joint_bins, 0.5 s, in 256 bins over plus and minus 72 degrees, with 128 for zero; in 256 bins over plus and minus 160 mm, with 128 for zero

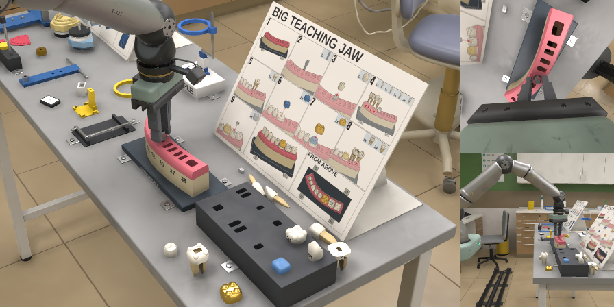R joints 0 43 16 82 -13 57 -100, 628 112 89, -1 0 -100, -87 -50 0, 21. Torso joints 535. Camera 112 -910 809, 46 69 -56, 83 -55 0

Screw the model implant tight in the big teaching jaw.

128 128 128 129 129 127 129 1 128
